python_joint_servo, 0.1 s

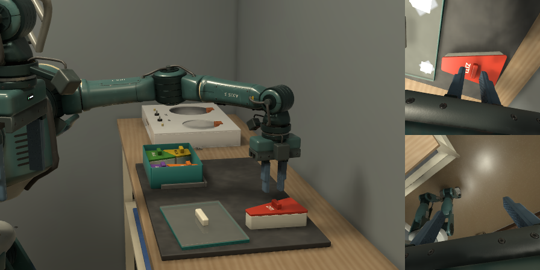R joints 21 132 -5 103 133 -98 6, 291 -442 334, 0 0 -100, 0 -100 0, 110. L joints 95 23 -96 53 -84 90 -33, 612 202 105, -1 0 -100, 89 46 -1, 27. Torso joints 391. Base. Camera 643 -1170 603, -14 95 -26, 99 15 0
right.servo_j([0.360, 2.311, -0.091, 1.797, 2.327, -1.710, 0.106])
right.gripper.move(0.110)
left.servo_j([1.662, 0.403, -1.669, 0.922, -1.465, 1.579, -0.578])
left.gripper.move(0.027)
torso.move(0.391)
base.move(0.000, 0.000, 0.000)

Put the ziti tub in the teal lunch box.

left.servo_j([1.656, 0.360, -1.667, 0.849, -1.469, 1.575, -0.608])
